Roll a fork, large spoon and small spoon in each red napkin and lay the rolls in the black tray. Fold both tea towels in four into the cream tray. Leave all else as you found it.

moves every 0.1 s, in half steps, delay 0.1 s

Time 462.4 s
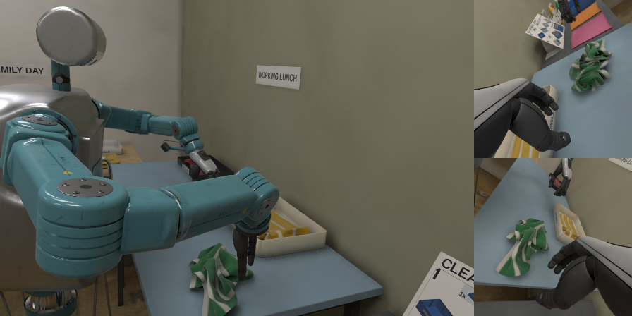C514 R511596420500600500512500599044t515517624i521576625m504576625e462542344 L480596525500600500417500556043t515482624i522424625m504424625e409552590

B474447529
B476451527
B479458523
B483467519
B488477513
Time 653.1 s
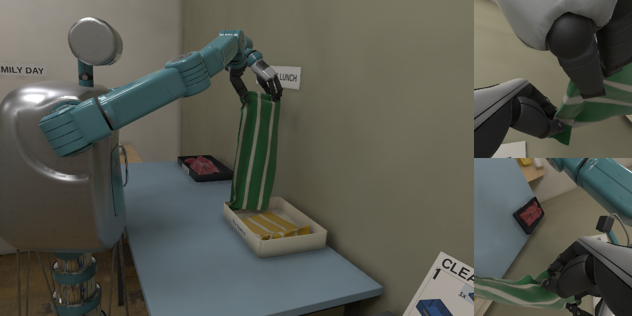C514 R510524572545589510480500598000t513538624i519551625m501551627e473504482 L536523583541588526446500584000t515464626i520448626m504450626e446513607

R500514502500500502500 L502512502
R500512502500500502500 L500510502
R500510500500500502500 L500510502
R500508500 L500508500
R500506500
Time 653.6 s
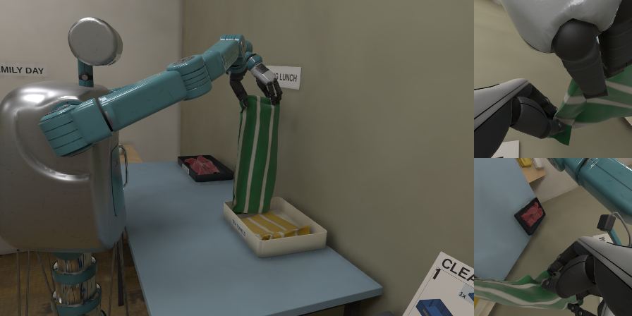C514 R510528572543590509480500598000t513538624i519551625m501551627e474505481 L536526583540588526446500584000t515464626i520448626m504450626e445515609

L500502500
L500502500
hold
hold
hold
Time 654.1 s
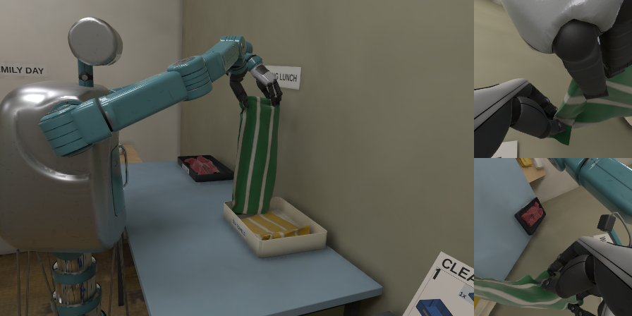C514 R510528572543590509480500598000t513538624i519551625m501551627e474505481 L536526583540588526446500584000t515464626i520448626m504450626e445515609

hold
R500500500
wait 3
R502500500 L502500502500500502500
R503502503 L503502503500502502500
R505506505 L505506503
R505510505500502502500 L507510504
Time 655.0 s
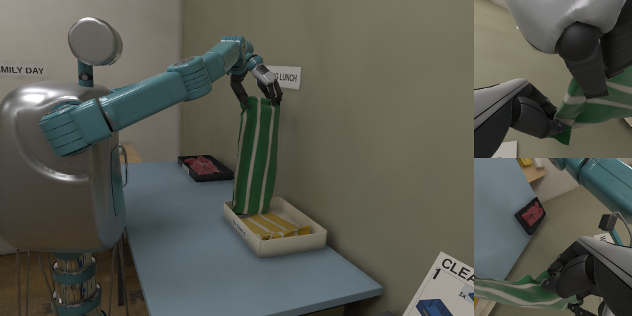C514 R511528573544590509480500598000t513538624i519551625m501550627e474506482 L537526583540588525446500584000t515464626i520448626m504450626e446515608

R505512505 L505514503
R504516501500500502500 L504516501
R504518499 L502518498
R505518497500500502500 L503518497500500502500
R503516495 L504516493
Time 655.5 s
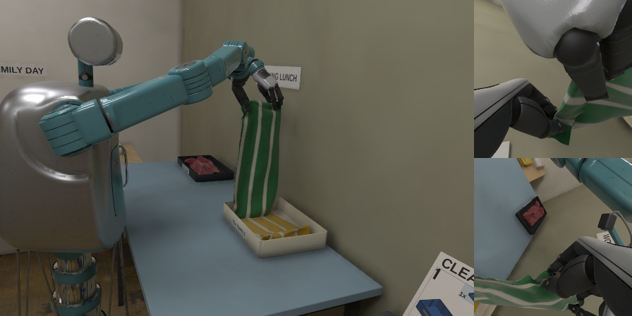C514 R512533573542590509480500598000t513538624i519551625m501550627e475508482 L538531583539588525446500584000t515464626i520448626m504450626e446517608

R504514491 L505512489
R505512487 L505510485
R505510485 L505510485
R505508485500500502500 L507510485
R506506483 L507508485
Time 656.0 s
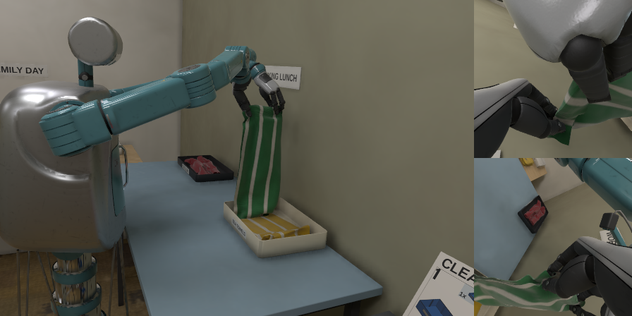C514 R513536570542591509480500598000t513538624i519551625m501550627e477510479 L539533580539589525446500584000t515464626i520448626m504450626e447518607

R506506483 L508506483
R508506483500500502500 L506506483
R507506485e505496489 L505506485
R507506485 L505506485
R506506483500500502500 L507506485
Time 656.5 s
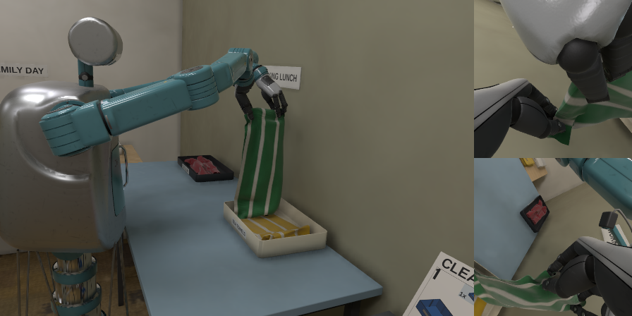C514 R515538566540591508480500598000t513538624i519551625m501550627e479510474 L541535576539589525446500584000t515464626i520448626m504450626e449519605

R506508483 L508508483
R508508483500500502500 L508508483
R507506485 L505506485
R505506485500500502500 L505506485498500502500e504496491
R506506483 L505508485
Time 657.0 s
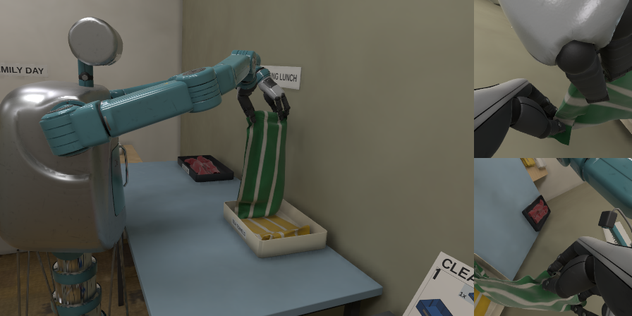C514 R517539562539592508480500598000t513538624i519551625m501550627e481511471 L542537572539589525447500584000t515464626i520448626m504450626e451519603

R508508483500500502500 L507508485
R508510483 L507510485
R507508485500500502500 L507508485
R505508485500500502500 L505508485
R505508485 L505508485
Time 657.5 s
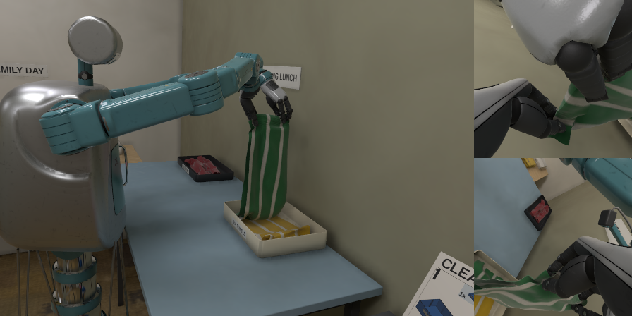C514 R519542557537593508480500598000t513538624i519551625m501550627e482513466 L544539567538589524446500584000t515464626i520448626m504450626e452519599

R505508485500500502500 L505508485
R505510485 L507510485
R505510485499500504500 L507510485
R507510485 L505510487
R507510485 L505510487
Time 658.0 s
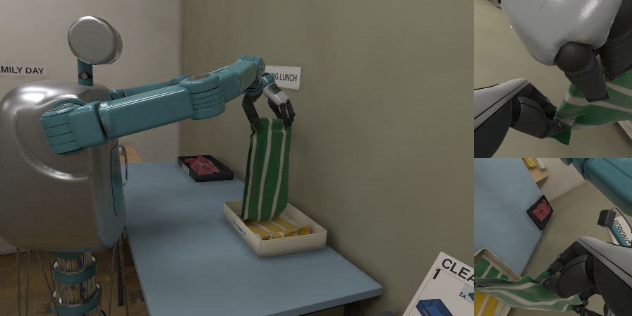C514 R520544554535593508480499598000t513538624i519551625m501550627e484514463 L546541564538589524446500584000t515464626i520448626m504450626e453520597

R505510487 L505510485
R505510487498500502500 L505510485
R505510487 L503510488
R504508491500500502500 L502510492
R501506494 L504506493
